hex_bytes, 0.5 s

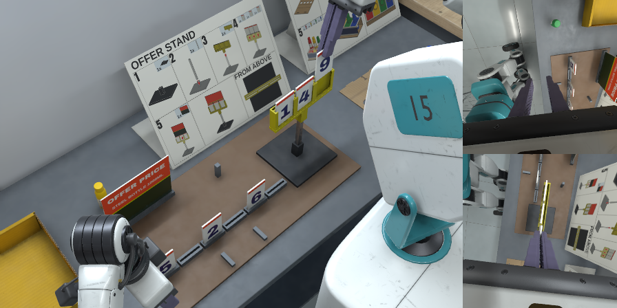R 194 805 928, -16 98 -15, -67 1 75, 3. L -123 859 390, 17 97 16, -68 0 74, 30. Base. Camera 1146, -1 78 62, 100 1 0

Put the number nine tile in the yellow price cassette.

7E0802864800800800FFF800800800800800800C3C800800800
